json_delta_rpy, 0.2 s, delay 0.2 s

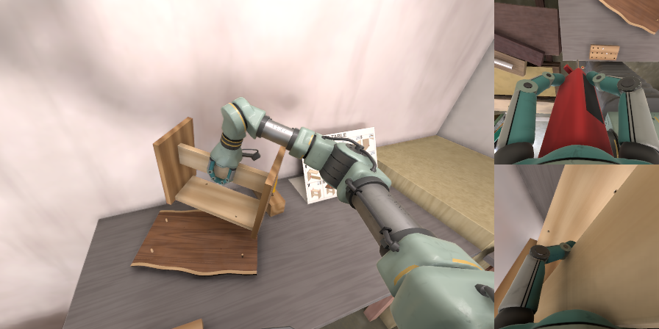R 622 -108 1131, 19 24 -95, -79 61 -1, 0, tips 0 -8 145, 5 2 145, -5 2 145. L 375 288 1363, 2 1 -100, 51 -86 0, 39, tips 0 24 145, 19 -18 146, -31 -9 146. Base. Head -19 35. Camera 111 -28 1550, 77 -26 -58, -32 -95 0

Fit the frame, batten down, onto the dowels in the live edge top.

{"right": {"position": {"x": 0.4, "y": 0.1, "z": -0.2}, "grip": 0.34}, "left": {"position": {"x": 0.5, "y": 0.2, "z": -0.2}, "grip": 0.17}, "base": {"forward": 0.4, "left": -0.1, "turn_left": 0.0}}
